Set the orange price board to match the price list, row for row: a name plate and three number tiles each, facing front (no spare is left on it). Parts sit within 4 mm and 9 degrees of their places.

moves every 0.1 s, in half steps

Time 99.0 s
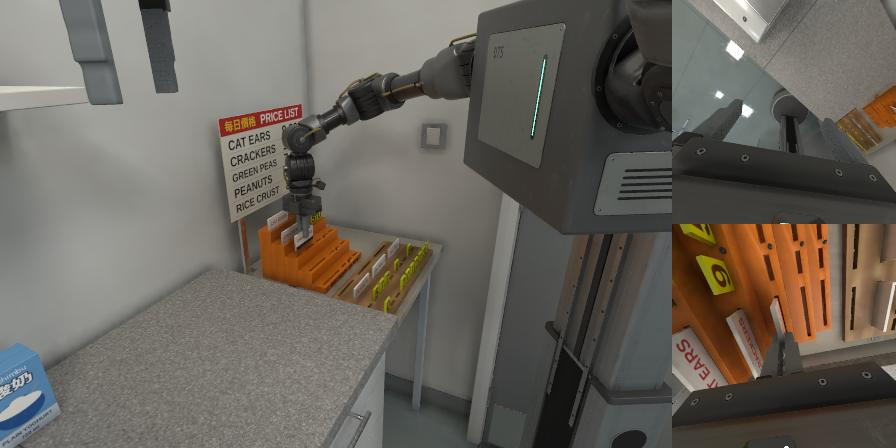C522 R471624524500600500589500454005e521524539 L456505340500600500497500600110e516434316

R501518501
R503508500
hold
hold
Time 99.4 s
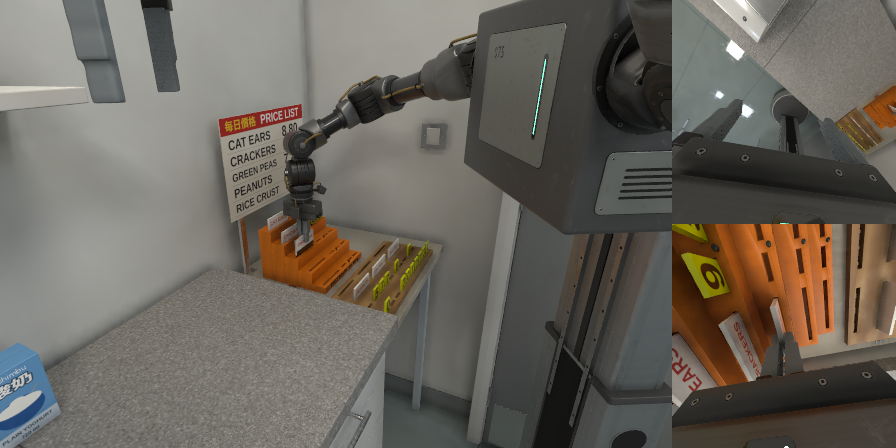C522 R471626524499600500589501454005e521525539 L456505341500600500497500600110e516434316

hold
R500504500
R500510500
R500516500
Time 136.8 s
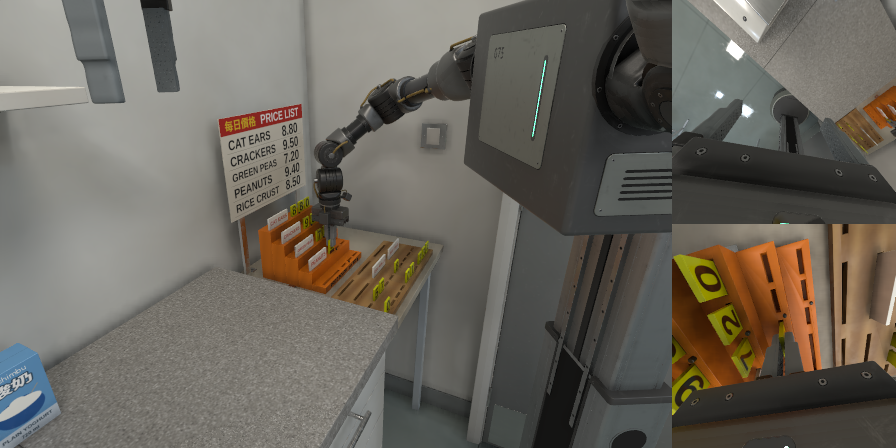C522 R491637538499600500589500454005e537527547 L456505341500600500497500600110e516434316

R500516500
R500514497
R500508497
hold
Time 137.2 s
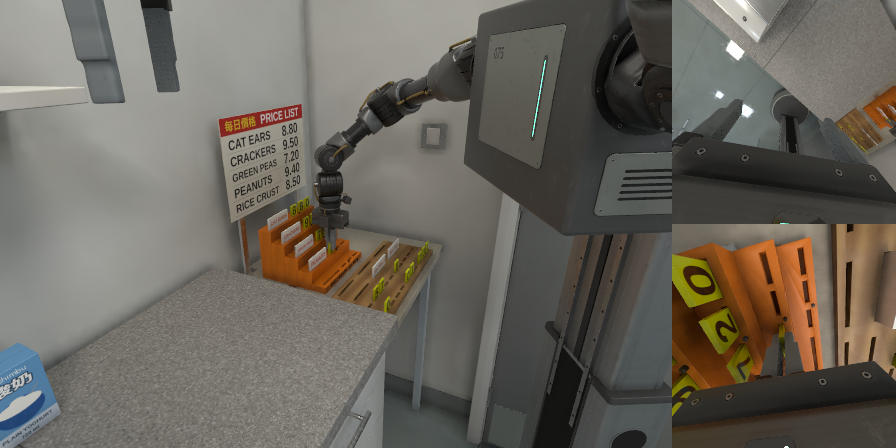C522 R491640539499600500589501454005e536528547 L456505341500600500497500600110e516434316

hold
R500502497500500500519
hold
hold
hold
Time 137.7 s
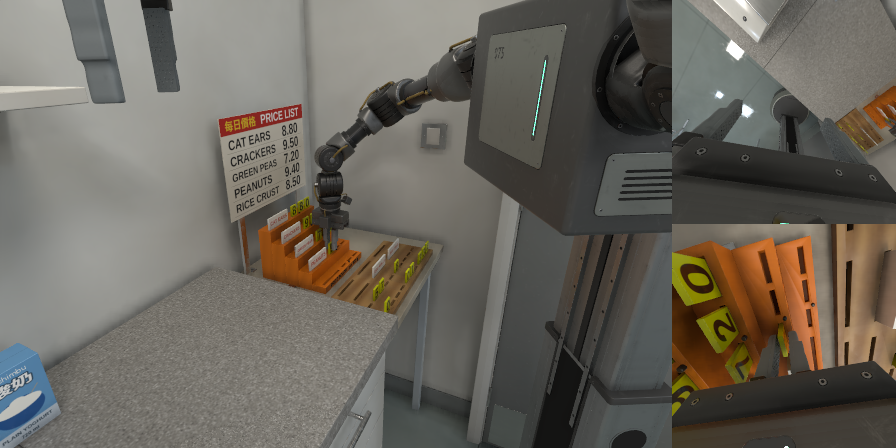C522 R491640538499600500589501454022e536529546 L456505341500600500497500600110e516434316

hold
hold
R501490501
R501474501
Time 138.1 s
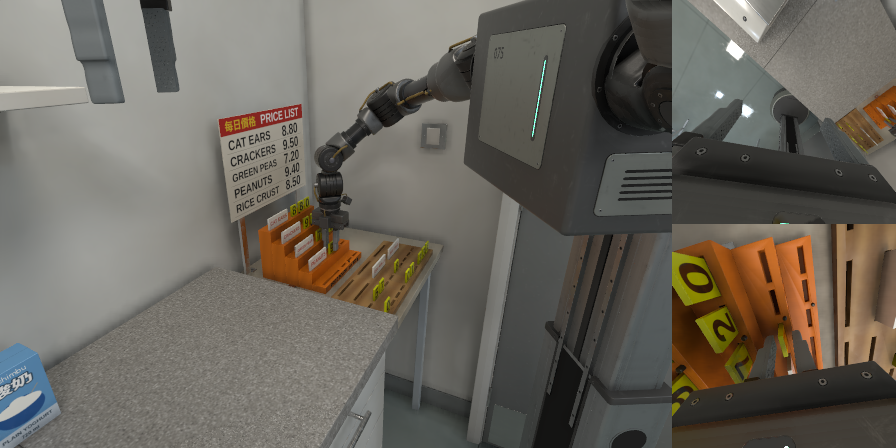C522 R491640538499600500589501454024e536528547 L456505341500600500497500600110e516434316

R501458501
R503448500
R520450504
R550460511
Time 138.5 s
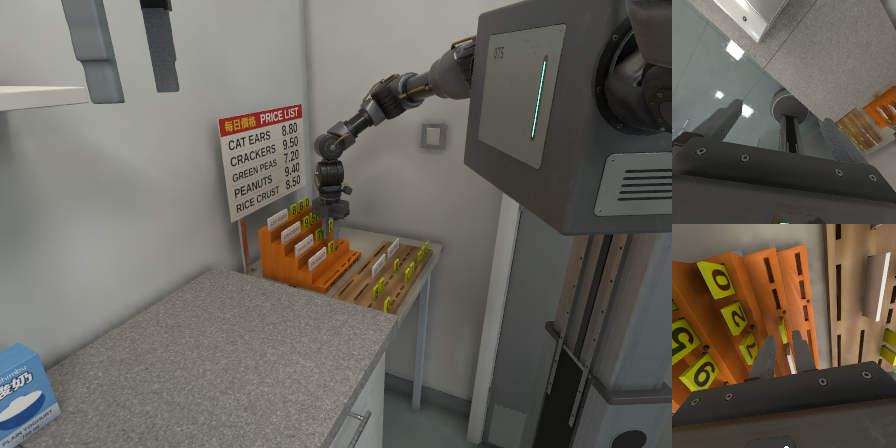C522 R492630539499600500589501454024e540523550 L456505340500600500497500600110e516434316

R581472521
R599482526
R611492526
R611498526
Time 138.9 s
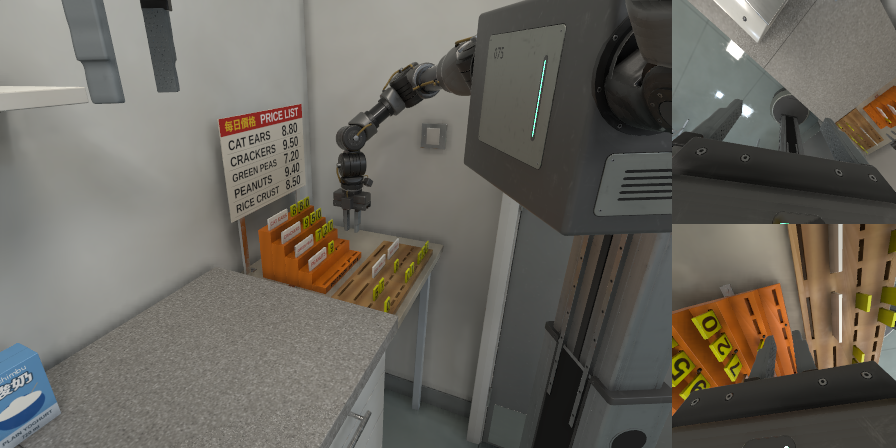C522 R511626543499600500589501454024e555515556 L456505341500600500497500600110e516434316

R611502526
R609506525
R611510526
R611512526
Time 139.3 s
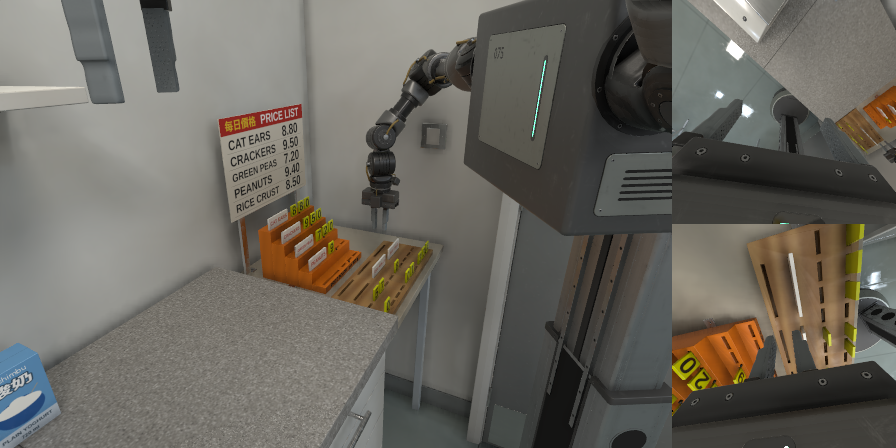C522 R534627547499600500589501454024e569507559 L456505340500600500497500600110e516434316

R611514526
R611518526
R608524526
R605532526
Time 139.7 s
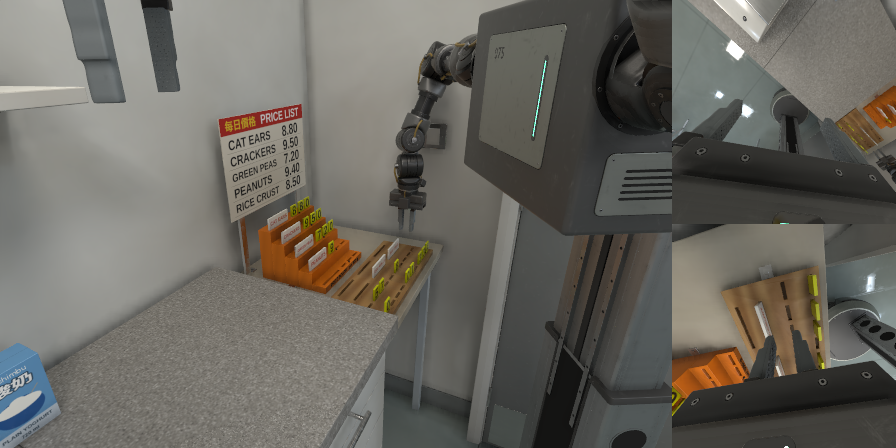C522 R557631552499600500589501454024e576502559 L456505341500600500497500600110e516434316

R594540522
R574550519
R548558511
R521562505
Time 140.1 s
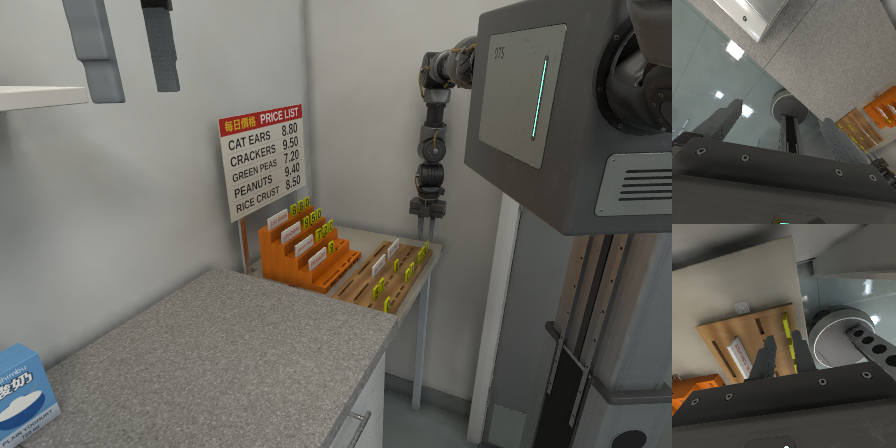C522 R572641556499600500589501454024e574508559 L456505341500600500497500600110e516434316

R506556500
R499538499
R500520497
R500508497
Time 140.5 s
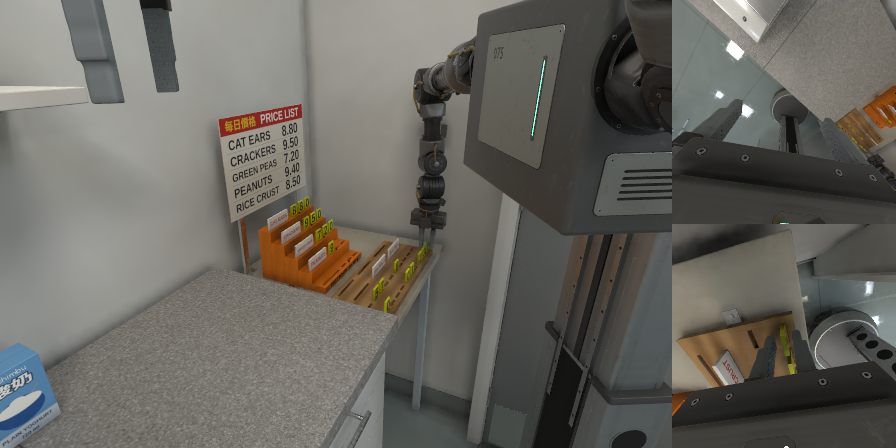C522 R573649556499600500589501454024e570517558 L456505341500600500497500600110e516434316

hold
hold
hold
R499500501500498500476
hold
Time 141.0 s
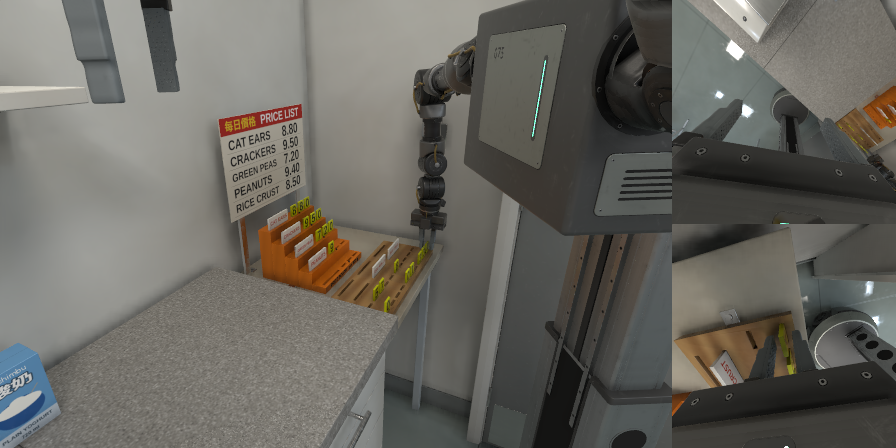C522 R573650556499600500589501454024e570517558 L456505341500600500497500600110e516434316

R500500500500500500500
hold
hold
hold
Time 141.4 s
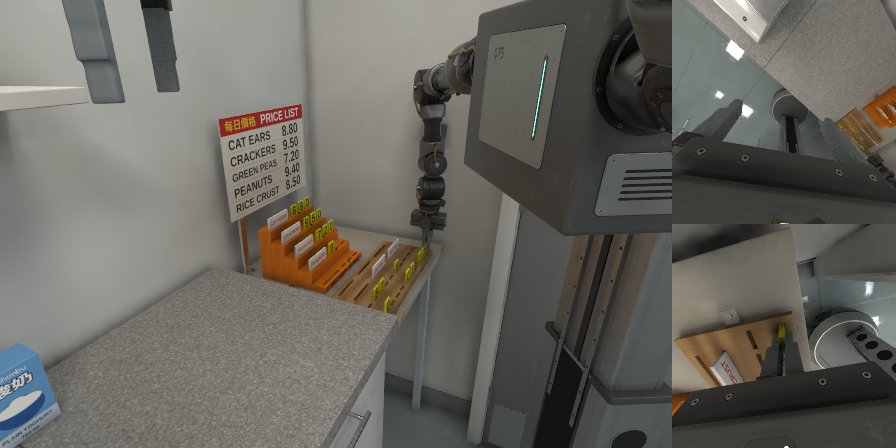C522 R573650556499600500589501454005e570517558 L456505341500600500497500600110e516434316

R500490500
R500476500
R497456500
R490440498
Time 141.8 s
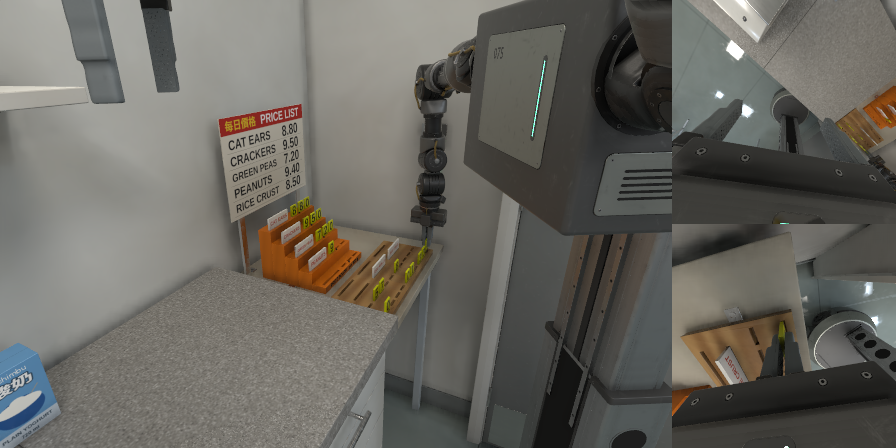C522 R573647556499600500589501454005e572513559 L456505341500600500497500600110e516434316

R469430496
R441434492e532444503 Le499500499
R416444488
R401456487
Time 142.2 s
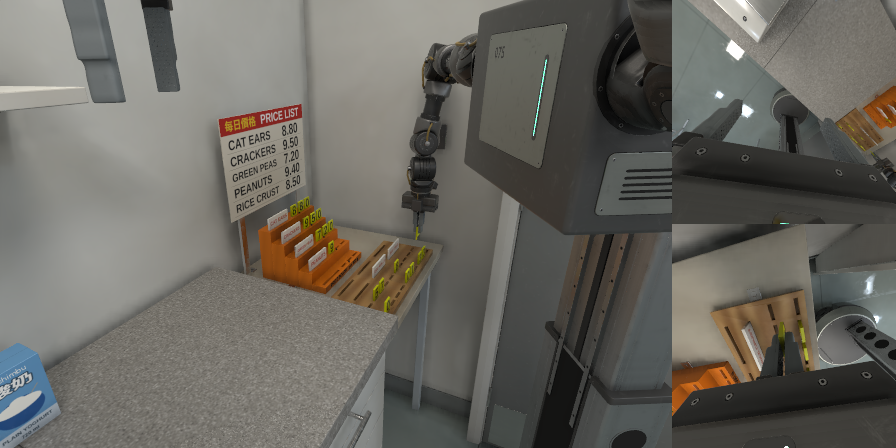C522 R562632555499600500589501454005e577502559 L456505340500600500497500600110e515434316

R397464488
R394472488
R392478485
R393482487
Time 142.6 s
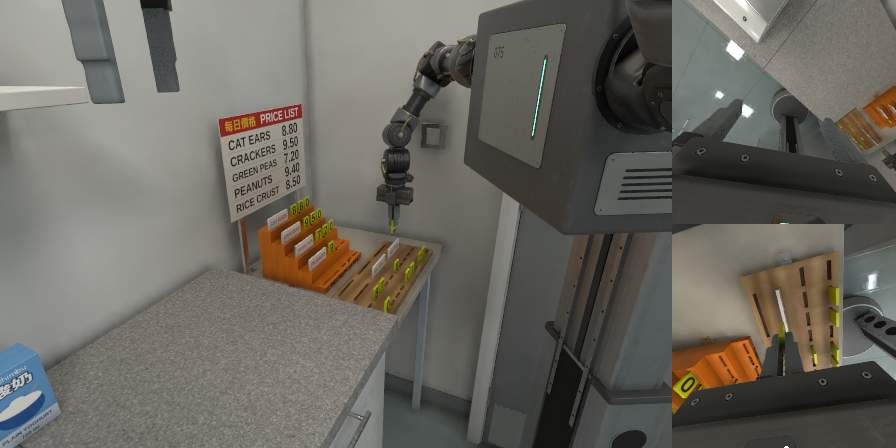C522 R541626553499600500589501454005e574503559 L456505341500600500497500600110e515434316

R392486485
R390490487
R390496484
R392502485
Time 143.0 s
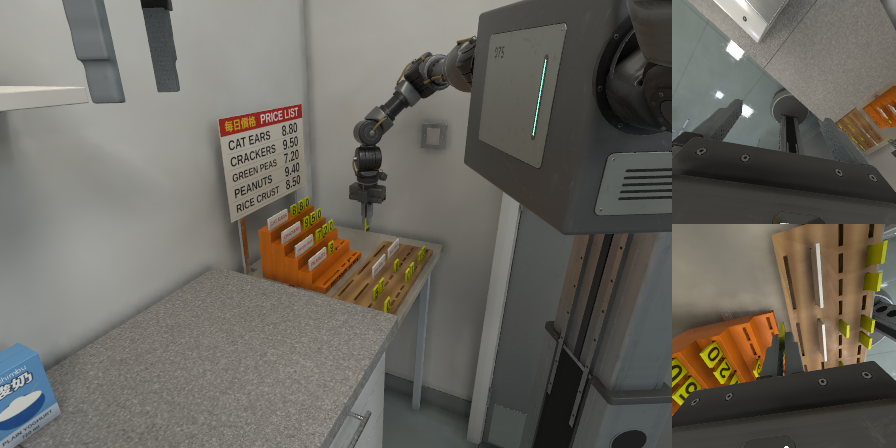C522 R518624550499600500589500454005e562511558 L456505341500600500497500600110e515434316

R396512487
R401520487
R425532490e428536471
R454544494e447532475
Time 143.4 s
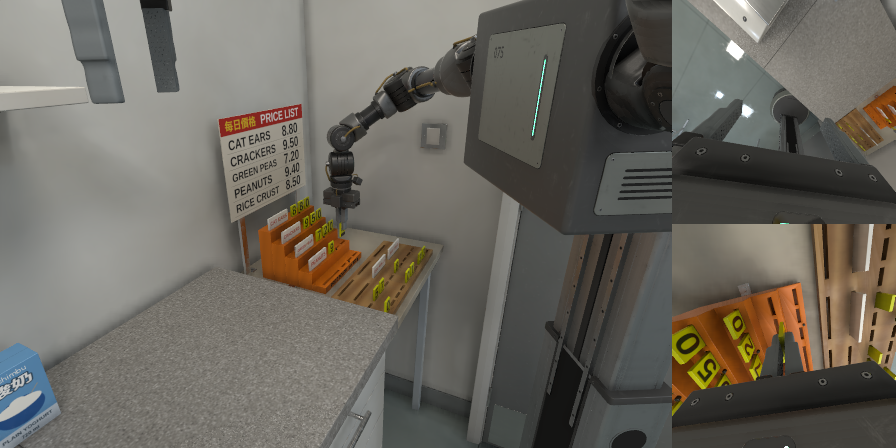C522 R500627549500600499589500454005e547520553 L456505341500600500497500600110e515434316

R479544498
R496534498
R501518501
hold
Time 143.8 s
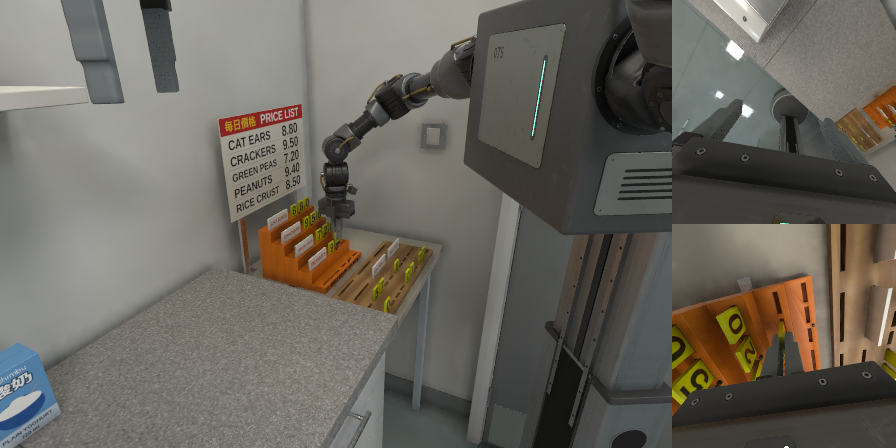C522 R496635548499600500589500454005e542524550 L456505341500600500497500600110e515434316

hold
hold
R500506500
R500512500
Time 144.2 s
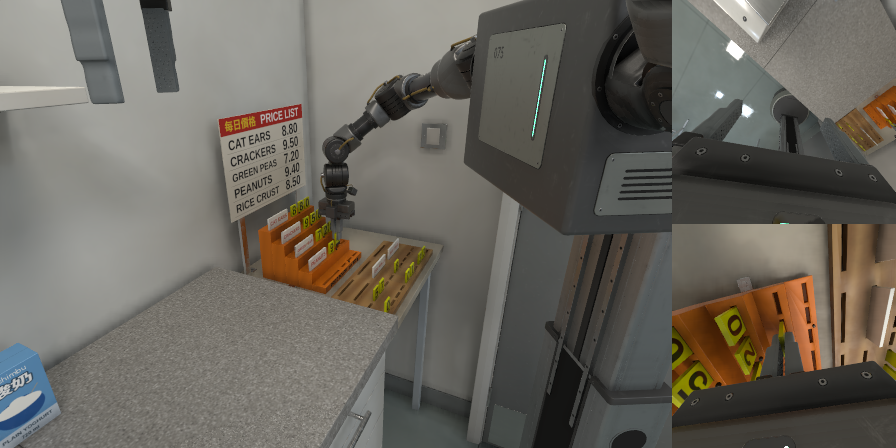C522 R496636548499600500589501454005e542524550 L456505340500600500497500600110e515434316

R501516499
R501516499
R501516499
R500514500
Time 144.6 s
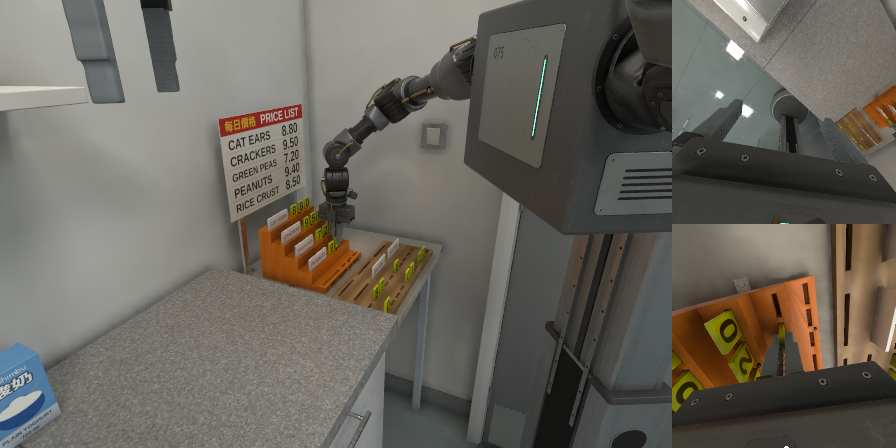C522 R496639548499600500589501454005e541526549 L456505341500600500497500600110e515434316

R500508500
hold
hold
R500500500500500500519
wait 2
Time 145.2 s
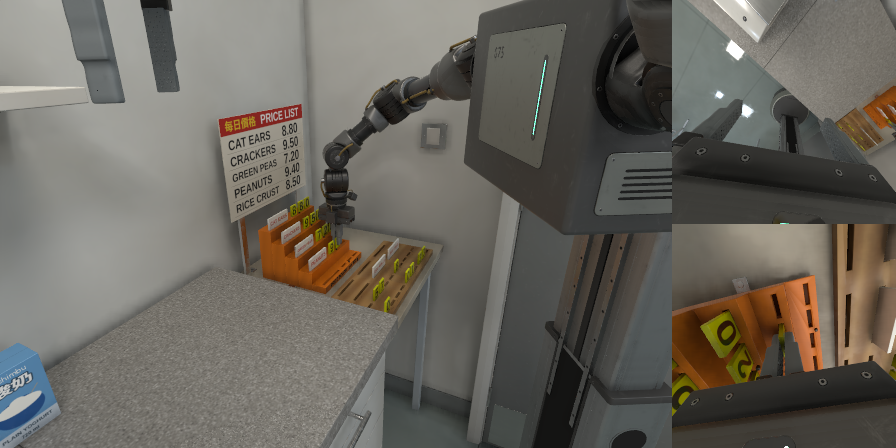C522 R496640548499600500589501454006e541527549 L456505341500600500497500600110e515434316

hold
hold
hold
R501496499
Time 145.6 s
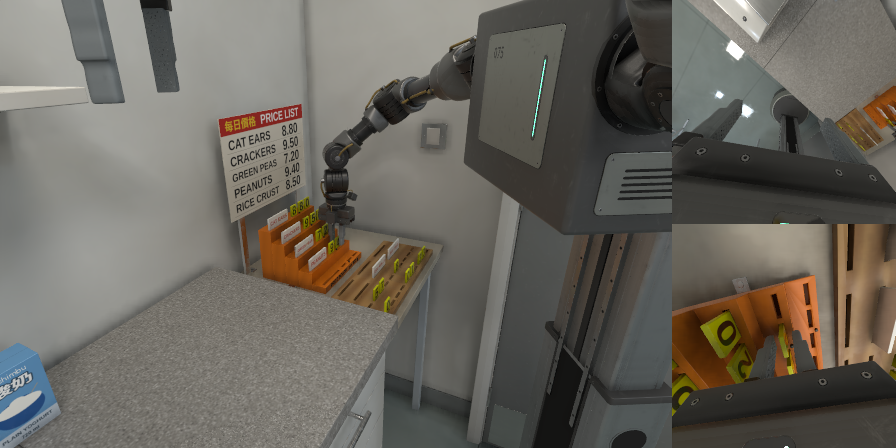C522 R496640548499600500589500454024e541527549 L456505341500600500497500600110e515434316

R501482499
R500466500
R501452499
R505448490
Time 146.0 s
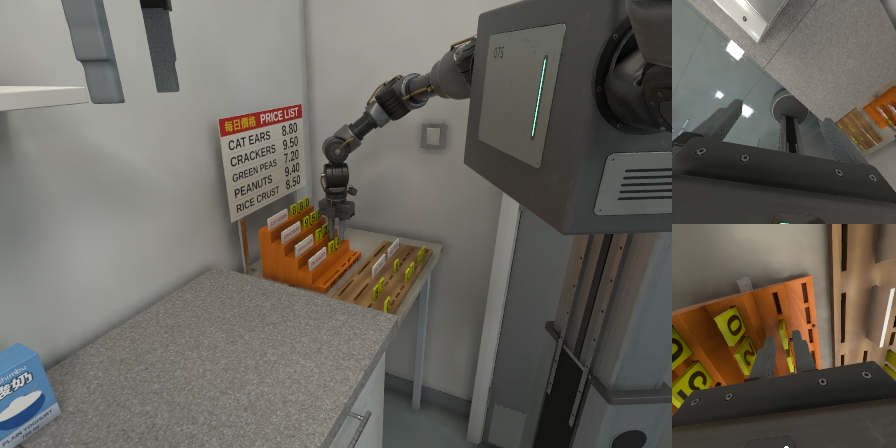C522 R496635548499600500589501454024e543524551 L456505341500600500497500600110e515434316

R516454467
R528466436
R539478413
R544488400
